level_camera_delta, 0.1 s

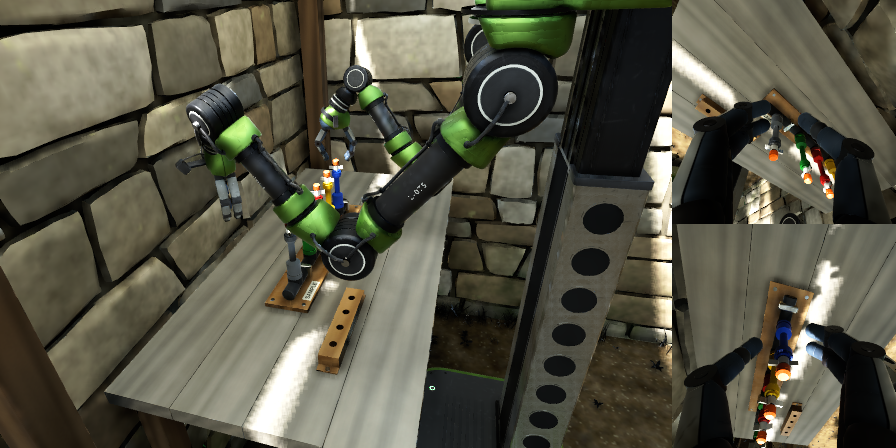R -20 472 1257, 0 100 0, 100 0 5, 48, tips 0 -33 145, 12 32 146, -12 32 147. L -247 414 811, 0 100 0, -39 0 92, 30, tips 0 24 145, 12 -23 146, -12 -23 146. Base. Camera 1476, -2 50 87, 100 5 0

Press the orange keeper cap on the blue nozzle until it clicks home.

R509504563500491500501t500500500i500500500m500500500 L500500500500500500501t500500500i500500500m500500500 B500500500
